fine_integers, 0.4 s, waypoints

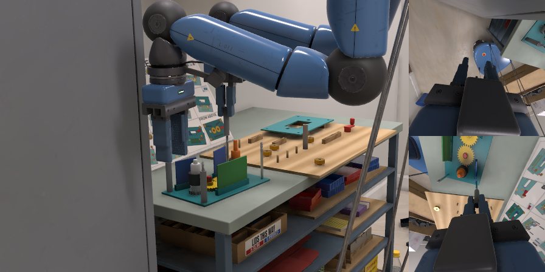R 487 -117 157, 0 1 -100, 98 21 0, 13. L 371 289 173, 0 0 -100, 0 -100 0, 39. Base. Camera -204 1116 451, 51 -83 -24, -86 -51 -4
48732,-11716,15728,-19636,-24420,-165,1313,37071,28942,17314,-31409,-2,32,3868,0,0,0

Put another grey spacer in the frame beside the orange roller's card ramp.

48750,-11768,12545,-19759,-24434,-14,950,37018,28907,17372,-31413,1,1,3868,29,11,2
